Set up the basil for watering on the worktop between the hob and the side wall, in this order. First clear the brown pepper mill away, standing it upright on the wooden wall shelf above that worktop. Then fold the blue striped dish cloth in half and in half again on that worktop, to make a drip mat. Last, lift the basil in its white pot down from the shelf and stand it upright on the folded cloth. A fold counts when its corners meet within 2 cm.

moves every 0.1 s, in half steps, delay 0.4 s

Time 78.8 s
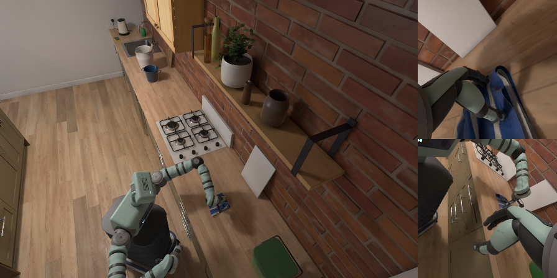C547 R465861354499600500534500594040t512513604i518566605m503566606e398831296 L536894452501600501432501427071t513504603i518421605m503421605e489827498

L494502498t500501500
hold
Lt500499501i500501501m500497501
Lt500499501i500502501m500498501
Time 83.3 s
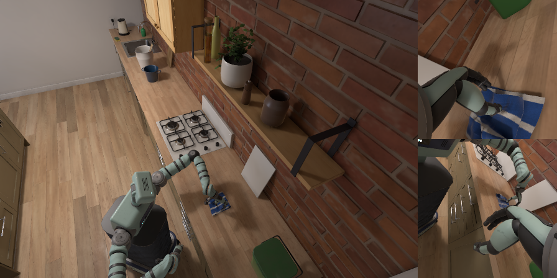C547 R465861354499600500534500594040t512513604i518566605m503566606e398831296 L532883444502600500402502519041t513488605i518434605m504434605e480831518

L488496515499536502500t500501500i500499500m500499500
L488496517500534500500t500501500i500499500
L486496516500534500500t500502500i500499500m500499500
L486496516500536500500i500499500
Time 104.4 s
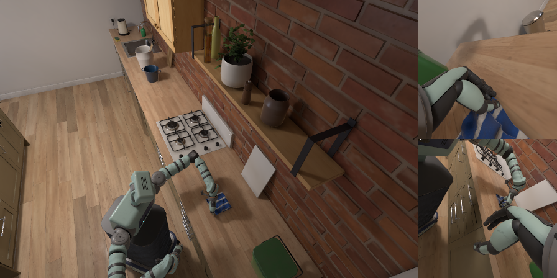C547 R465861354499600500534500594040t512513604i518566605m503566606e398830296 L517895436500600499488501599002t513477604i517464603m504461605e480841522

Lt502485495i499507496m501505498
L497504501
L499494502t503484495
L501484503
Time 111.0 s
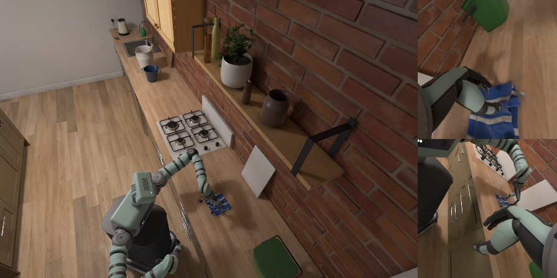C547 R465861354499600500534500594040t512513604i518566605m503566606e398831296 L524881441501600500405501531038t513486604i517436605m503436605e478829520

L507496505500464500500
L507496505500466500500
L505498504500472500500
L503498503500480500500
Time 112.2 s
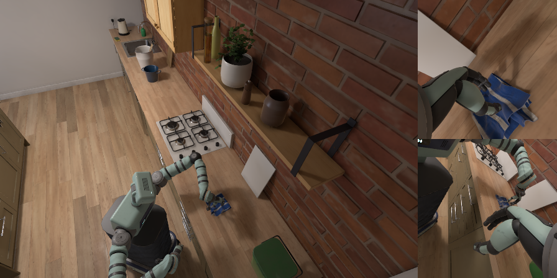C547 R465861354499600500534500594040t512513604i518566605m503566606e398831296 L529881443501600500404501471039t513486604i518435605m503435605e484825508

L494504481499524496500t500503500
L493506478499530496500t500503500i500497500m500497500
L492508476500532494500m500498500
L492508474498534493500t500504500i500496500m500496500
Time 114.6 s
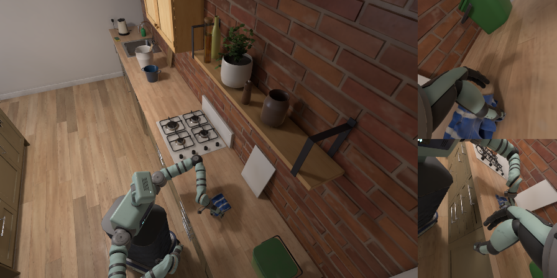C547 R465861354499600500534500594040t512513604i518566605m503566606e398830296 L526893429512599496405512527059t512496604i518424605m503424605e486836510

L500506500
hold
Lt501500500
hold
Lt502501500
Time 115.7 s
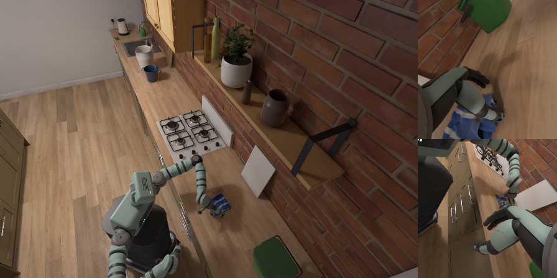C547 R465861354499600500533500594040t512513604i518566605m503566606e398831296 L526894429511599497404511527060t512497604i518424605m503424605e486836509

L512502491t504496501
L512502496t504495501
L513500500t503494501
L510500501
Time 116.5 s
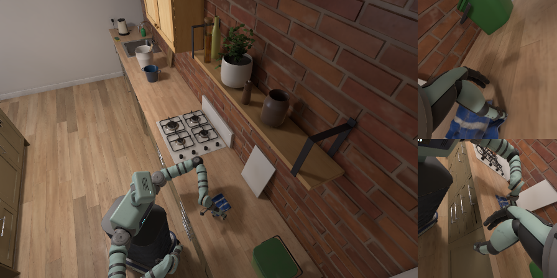C547 R465861354499600500534500594040t512513604i518566605m503566606e398831296 L531893427512599497405512527061t515498605i518424605m503424605e488837507

Lt499498500
L499496502t498499500
L499486502
L497476501t499500500i500501500m500501500
L495470502500498500500t500501500
L492470504501494504500t500497500i500505500m500505500
L492474506502490507500i500505500m500505500
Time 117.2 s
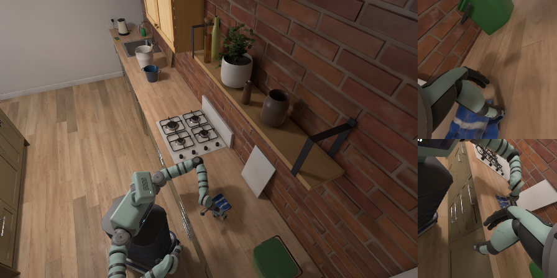C547 R465861354499600500534500594040t512513604i518566605m503566606e398831296 L531893427512599497405512527057t514494605i518424605m503424605e488837507

L491476507501488509500i500505500m500505500
L489476507501486509500t500497500i500505500m500505500
L489478507501486509500t500492500i500505500m500505500
L489480507501488509500t500496500i500505500m500505500
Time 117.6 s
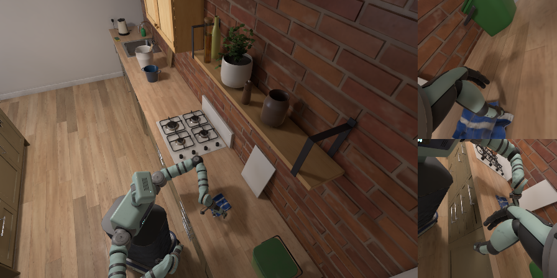C547 R465861354499600500534500594040t512513604i518566605m503566606e398830296 L530888427511599497404511525056t513494605i518426605m503426605e487834507

L492486506502492507500t500497500i500505500m500505500
Lt500496500i500505500m500505500
Lt500497499i500502500m500501500
Lt500490498i500505499m500502499
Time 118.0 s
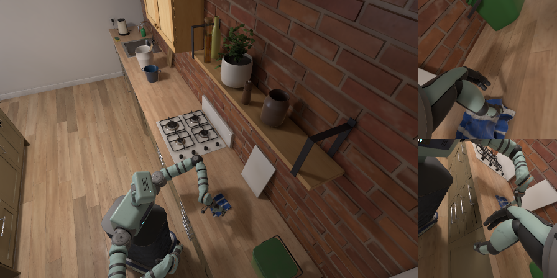C547 R465861354499600500534500594040t512513604i518566605m503566606e398830296 L528884428504600499401504516045t513490605i518432605m503432605e487830506

Lt500499500i500501500m500501500
L497496501500504500500t500494499i500505499m500503499
L496498501500508500500t500503501i500499501m500500501
L495500502500514500500t500501500m500500501
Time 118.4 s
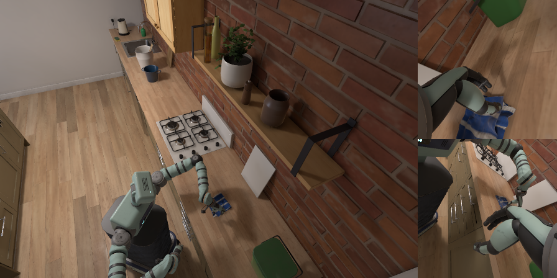C547 R465861354499600500534500594040t512513604i518566605m503566606e398830296 L528882429501600499401501512034t513485605i518438605m503437605e487829505

L494500506501522498500
L492500506501528498500m500501500
L489502507500532500500
L489502507500534500500i500501500
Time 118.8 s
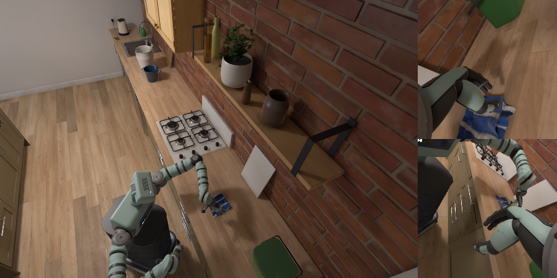C547 R465861354499600500533500594040t512513604i518566605m503566606e398830296 L527882429501600500401501515027t513480604i518441605m503439605e486829506

L487502506500534500500
L488502504500536500500m500501500
L490502505499536502500
L489500507499536502500t500499500i500502499
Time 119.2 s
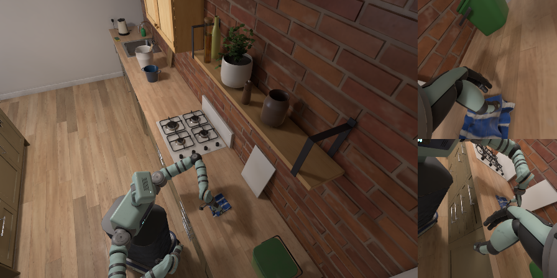C547 R465861354499600500534500594040t512513604i518566605m503566606e398830296 L526883430502600500407502538030t513482604i518439606m503439605e484832512

L489502507500536500500i500501500
L490502505498534499500i500502500m500501500
L489502507500534500500t500495499i500504499m500502499
L487502506500536500500t499500500i500501500m500501500
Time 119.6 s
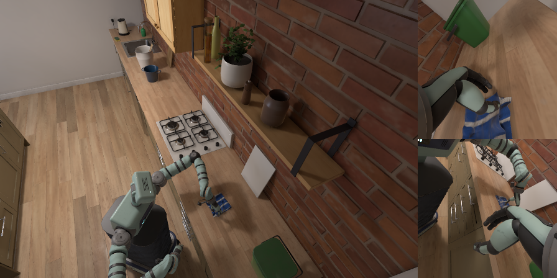C547 R465861354499600500534500594040t512513604i518566605m503566606e398830296 L524884431501600500419501559030t513482604i518440606m503440605e482834516

L488502504500536500500t500496500i500503500m500502500
L490502505500532500500t500501501i500498501m500500501
L492502506500526500500
L494506504500520500500i500498500
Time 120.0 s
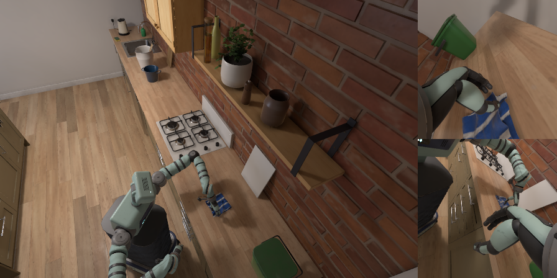C547 R465861354499600500534500594040t512513604i518566605m503566606e398830296 L522885432501600499440502580025t513480604i517443605m503441605e480836520

L495512502500514500500
L497518503
L499522502500502500500e506508494
L499524502e507508492
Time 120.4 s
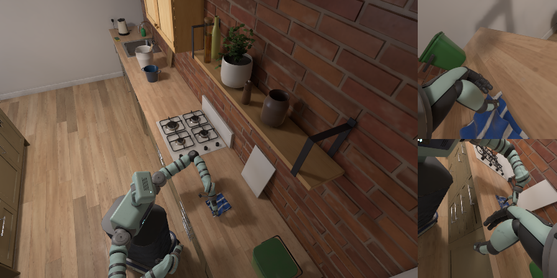C547 R465861354499600500534500594040t512513604i518566605m503566606e398831296 L520886433501600499458502591025t513479604i518442606m503441606e479837521

L501522503e506510494
L499514502
hold
hold
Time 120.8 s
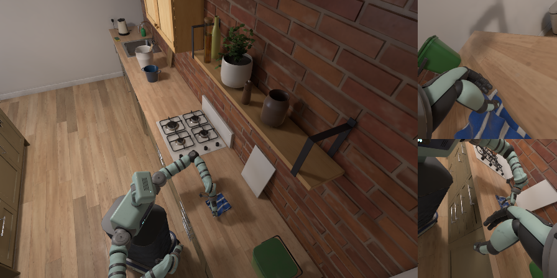C547 R465861354499600500533500594040t512513604i518566605m503566606e398831296 L520892433501600499464502593026t513480605i518441605m503441606e480840521

L498500499
hold
Lt500494500i500505500m500506500
hold
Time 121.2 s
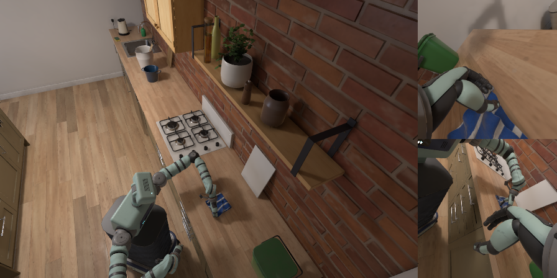C547 R465861354499600500533500594040t512513604i518566605m503566606e398831296 L520894434501600498464502593026t513480605i518441605m503441606e480840521

Li500506500m500506500
Lt500495500i500506500m500506500
Lt500495500i500506500m500505500
Lt500495500i500506500m500505500
Lt501495500i500506500m500505500
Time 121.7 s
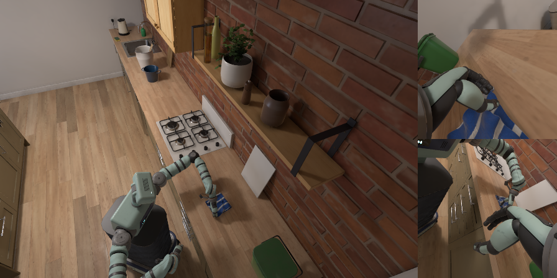C547 R465861354499600500533500594040t512513604i518566605m503566606e398831296 L520894434501600499464502593017t512476605i518445606m503446605e480840521

Lt501494500i500506500m500505500
Lt501494500i500507499m500505500
Lt500494500i500507499m500505500
Lt500492500i500507498m500506500
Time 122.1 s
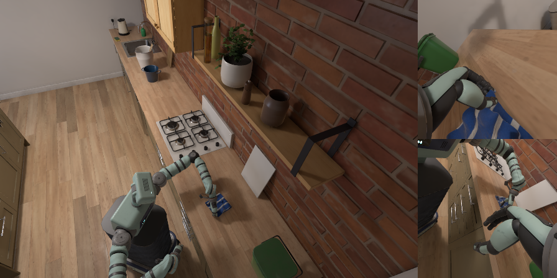C547 R465861354499600500533500594040t512513604i518566605m503566606e398831296 L520894433501600499464502593007t512471605i518452606m503452605e480840521

Lt500495499i500503499m500503499
Lt501486496i499508497m501505498
Lt502478492i498513495m501508496
Lt503473489i498516493m501509495
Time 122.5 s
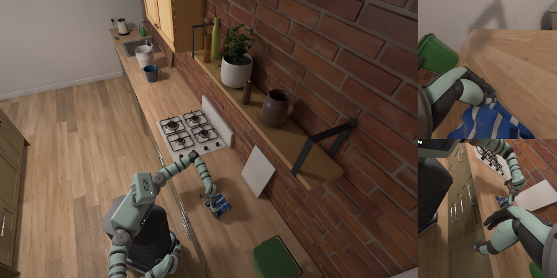C547 R465861354499600500534500594040t512513604i518566605m503566606e398831296 L520894433501600498464502593000t512469606i518456606m503456606e480840521

hold
hold
hold
L501494503
L503488503
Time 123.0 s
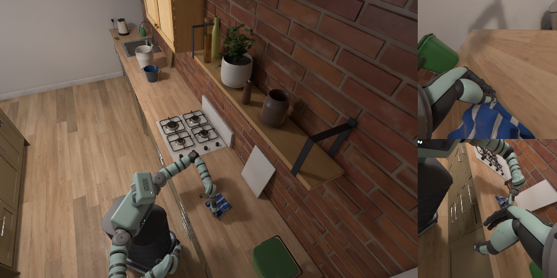C547 R465861354499600500533500594040t512513604i518566605m503566606e398831296 L520894433501600498464502593000t512468606i517457606m504457606e480840521

L501482503
L499482502
L499488502
hold
L497496501
hold
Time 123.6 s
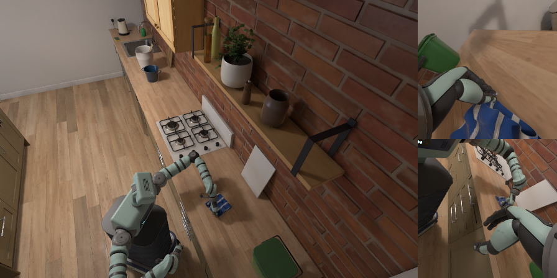C547 R465861354499600500533500594040t512513604i518566605m503566606e398831296 L521892434501600498464502593000t512468606i517458606m504458606e480840521

hold
hold
hold
hold
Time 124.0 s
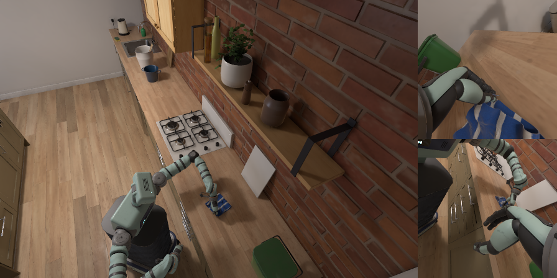C547 R465861354499600500534500594040t512513604i518566605m503566606e398831296 L521891434501600498464502593000t512467606i517458605m504458606e480839522

hold
hold
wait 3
Lt504476490
hold
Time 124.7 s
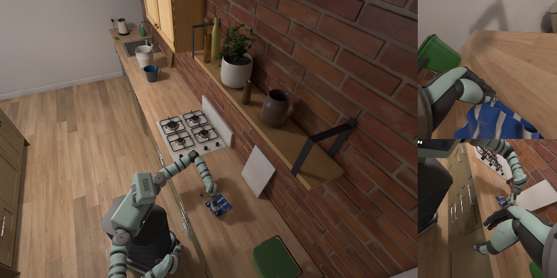C547 R465861354499600500534500594040t512513604i518566605m503566606e398831296 L521891434501600498464502593000t511467606i517458605m504458606e480839522

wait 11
L504498506
L509498510
L513498511
L513500511
L513500511
L512498513
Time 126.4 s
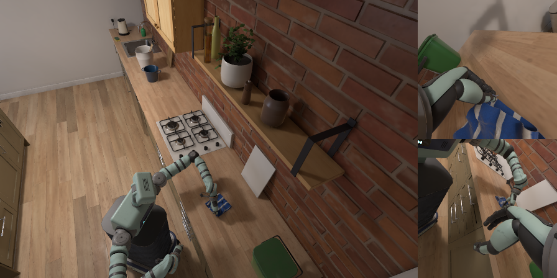C547 R465861354499600500534500594040t512513604i518566605m503566606e398831296 L522891435501600498464502593000t511467605i517459605m504458606e480839522

L511498512
L511498510
hold
L499498502
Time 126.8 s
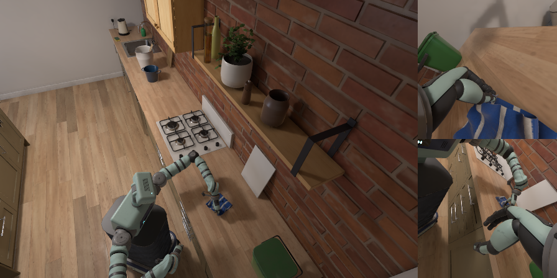C547 R465861354499600500534500594040t512513604i518566605m503566606e398831296 L525892437501600498464502593000t511467605i517459605m504458606e479840522

hold
hold
L497496501
hold
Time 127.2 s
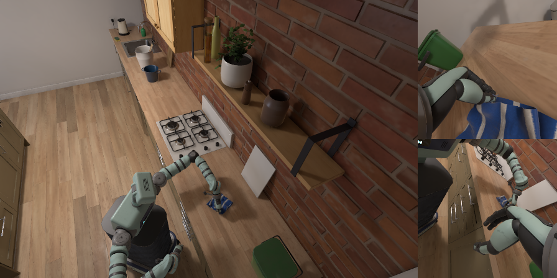C547 R465861354499600500534500594040t512513604i518566605m503566606e398831296 L527892439501600498464502593000t511467605i517459605m504458606e480840522

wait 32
L497488503
L495478507
L494472511
L494472511
L495472509
L495474507
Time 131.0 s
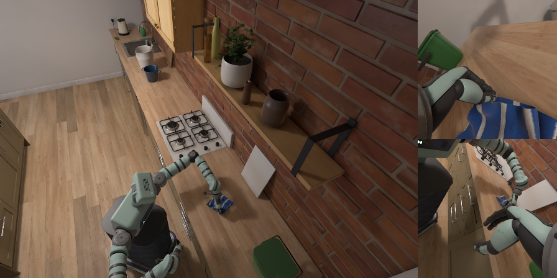C547 R465861354499600500533500594040t512513604i518566605m503566606e398831296 L527890439501600498464502593000t511467606i517459605m504458606e479840523

L496484505
hold
hold
hold
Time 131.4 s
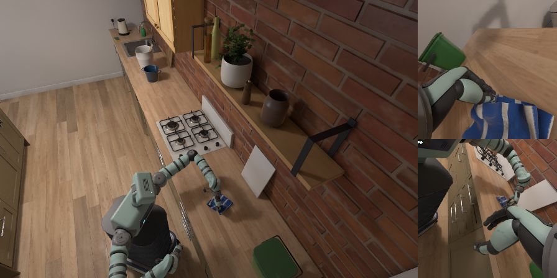C547 R465861354499600500533500594040t512513604i518566605m503566606e398831296 L526886441501600498464502593000t511467606i517459605m504458606e477838524

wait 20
Rt501500500i500501500
Rt515507500i500509500m500505501
Rt537525493i502529495m500519502
Rt545544480i503542486m500539497
Rt531556466i504542479m500553483
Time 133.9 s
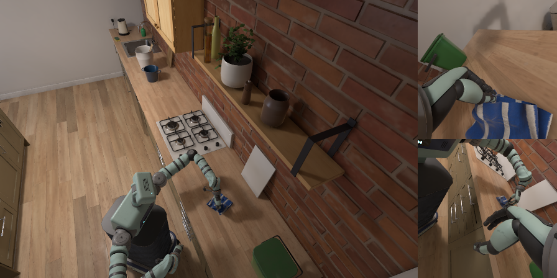C547 R465861354499600500533500594040t513513604i518566605m503566606e398831296 L526884442501600498464502593000t511467605i517459605m504458606e477837525

Rt499556462i503528481m500544479
Rt488538473i502514489
Rt489519486m500509492
Rt495503499i497491509m500494505
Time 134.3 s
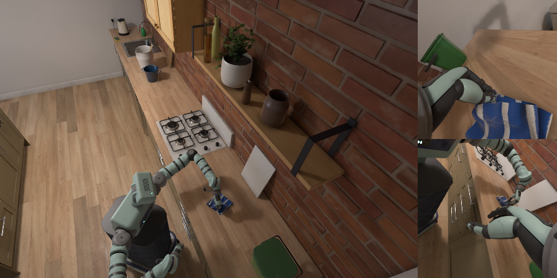C547 R465861354499600500534500594043t554540596i520598599m503593607e398831296 L526884442501600498464502593000t511467605i517459605m504458606e477837525

Rt497488508i492464522m500461518
Rt490475512i492438523m501423504
Rt481464507i496434512m502420472
Rt474463498i499456502m502447458
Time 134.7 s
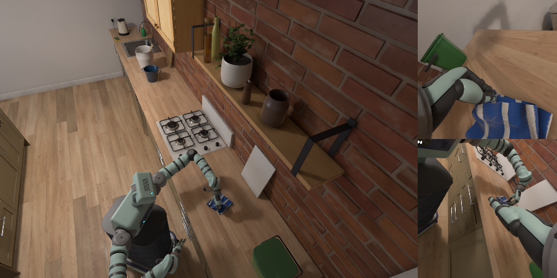C547 R465861354499600500534500594025t550586563i522619584m503627588e398831296 L526884442501600498464502593000t511467605i517459605m504458606e477837525

Rt480474494
Rt487484495i500492498
Rt495494497i500497499m500499496
R499498502t498497498i500497499
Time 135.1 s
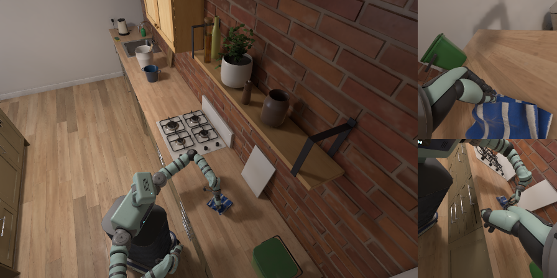C547 R465861354499600500533500594000t532555573i514550607m505540576e398831296 L526884442501600498464502593000t511467605i517459605m504458606e477837525

R509500512503502499500t499499499i500497499
R522504523506504500500t499499499
R539508535512508502500t499499499
R551514548515510501500
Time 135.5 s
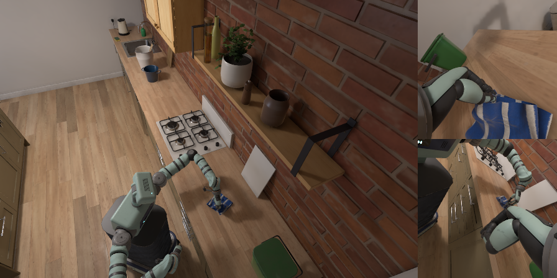C547 R465861354499600500533500594000t520539569i514543605m505537563e398831296 L526884442501600498464502593000t511467605i517459605m504458606e477837525

R562516558519512500500t499500500e561518519
R570518565522514499500t499500500
R573520568522516499500
R573522568522516499500
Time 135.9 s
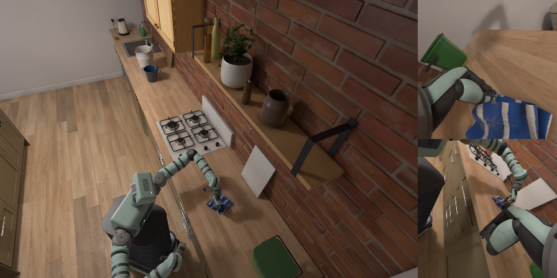C547 R472863360498600507538495593000t519537567i514540604m505537563e404833297 L526884442501600499464502593000t511467605i517459605m504458606e477837525

R573520568522516499500
R573520568522516499500
R573522568522516497500e560534547
R573520568522516497500
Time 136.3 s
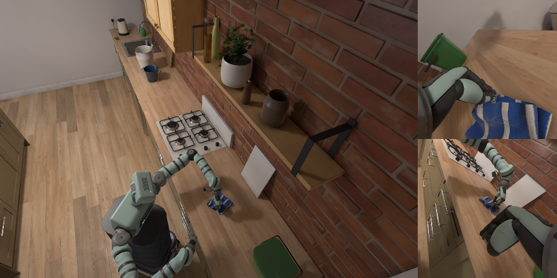C547 R490868377498597524548480585000t518537567i515539604m505537563e422840304 L526884442501600498464502593000t511467605i517459605m504458606e477837525

R573520568522516499500
R571520568522516499500
R572520566522516499500
R568522565520516498500
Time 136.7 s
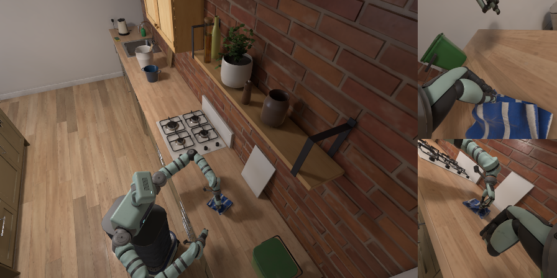C547 R505873391501593537556469576000t518537567i515539604m505537563e432845311 L526884442501600498464502593000t511467605i517459605m504458606e477837525

R556520562516514497500
R543518558511510498500e530526564
R532518554509506499500e525520560
R524518553
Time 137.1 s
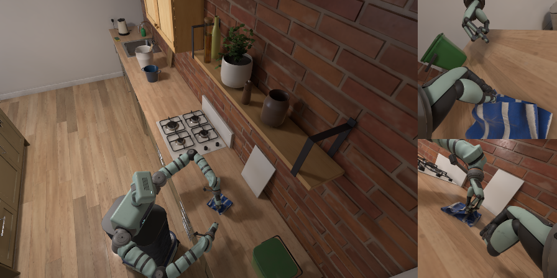C547 R521878406505586551565459564000t518537567i515539604m505537563e444854325 L526884442501600498464502593000t511467605i517459605m504458606e477837525

R517520553503504499500
R512518551
R509514541
R505510529
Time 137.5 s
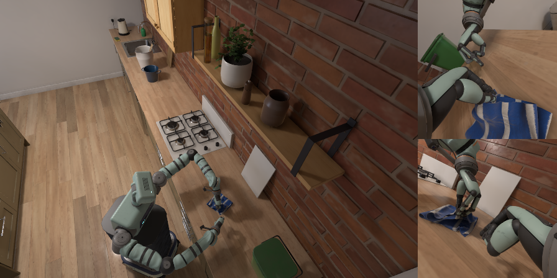C547 R532883421508582557568454557000t518537567i515539604m505537563e452860342 L526884442501600498464502593000t511467605i517459605m504458606e477837525

R499504515
hold
R496496499
hold
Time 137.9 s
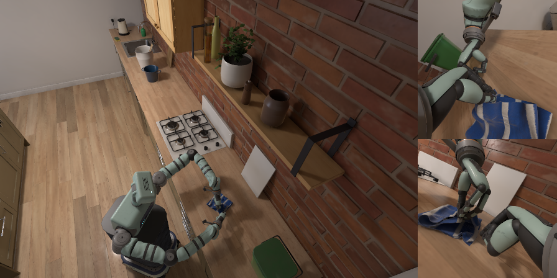C547 R534887429508581558569453556000t518537567i515539604m505537563e454862350 L526884442501600498464502593000t511467605i517459605m504458606e477837525

R497498501
R497504508
R495512513
R495516513
R497516509
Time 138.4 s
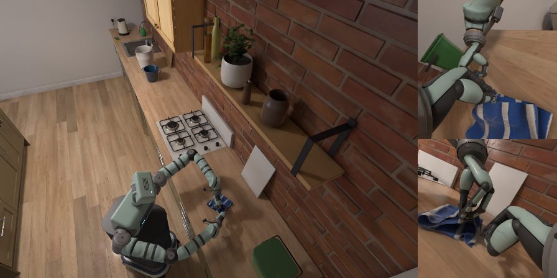C547 R535888431509581558569453556000t518537567i515539604m505537563e454863352 L526884442501600498464502593000t511467605i517459605m504458606e477837525

R496516505
R496514501
R494506498
hold
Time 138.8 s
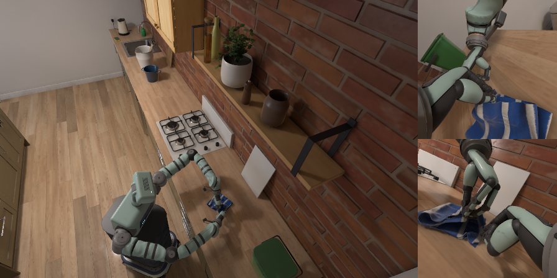C547 R535891433509581558569453556000t518537567i515539604m505537563e454865355 L526884442501600498464502593000t511467605i517459605m504458606e477837525

hold
hold
hold
hold
